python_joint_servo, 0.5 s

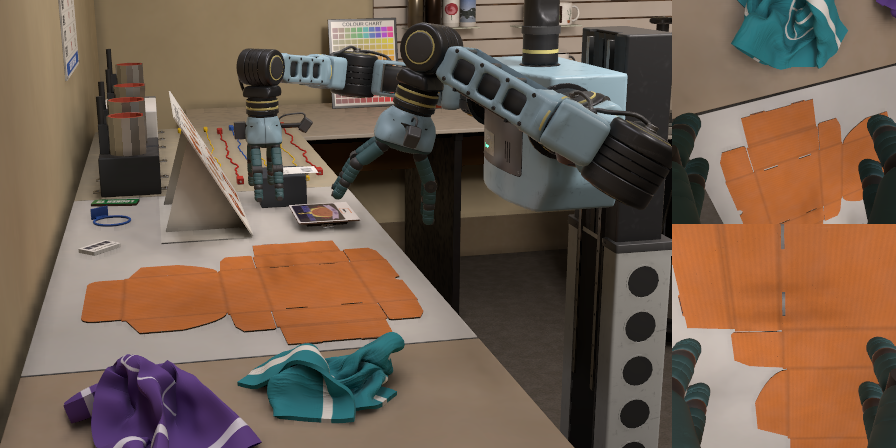R joints 95 38 -85 88 94 -98 -39, 517 -169 162, 0 0 -100, 0 100 0, 112, tips 19 -66 131, 19 66 131, -19 66 131, -19 -66 131. L joints 73 83 -44 128 -81 99 36, 395 299 241, 28 -10 -95, 94 -15 30, 112, tips 19 66 131, 19 -66 131, -19 -66 131, -19 66 131. Torso joints 647. Base. Camera 693 1637 575, -16 -95 -26, -98 17 -2
right.servo_j([1.660, 0.668, -1.484, 1.544, 1.636, -1.714, -0.687])
right.gripper.move(0.112)
right.move_thumb(0.019, -0.066, 0.131)
right.move_index(0.019, 0.066, 0.131)
right.move_middle(-0.019, 0.066, 0.131)
right.move_ring(-0.019, -0.066, 0.131)
left.servo_j([1.281, 1.451, -0.767, 2.238, -1.414, 1.721, 0.630])
left.gripper.move(0.112)
left.move_thumb(0.019, 0.066, 0.131)
left.move_index(0.019, -0.066, 0.131)
left.move_middle(-0.019, -0.066, 0.131)
left.move_ring(-0.019, 0.066, 0.131)
torso.move(0.647)
base.move(0.000, 0.000, 0.000)

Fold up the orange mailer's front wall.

right.servo_j([1.557, 0.683, -1.523, 1.781, 1.567, -1.612, -0.472])
right.gripper.move(0.094)
right.move_thumb(0.019, -0.052, 0.133)
right.move_index(0.019, 0.047, 0.134)
right.move_middle(-0.019, 0.047, 0.134)
right.move_ring(-0.019, -0.047, 0.134)
left.servo_j([1.223, 1.384, -0.814, 2.442, -1.542, 1.613, 0.873])
left.gripper.move(0.079)
left.move_thumb(0.019, 0.045, 0.130)
left.move_index(0.019, -0.046, 0.131)
left.move_middle(-0.019, -0.046, 0.131)
left.move_ring(-0.019, 0.046, 0.131)
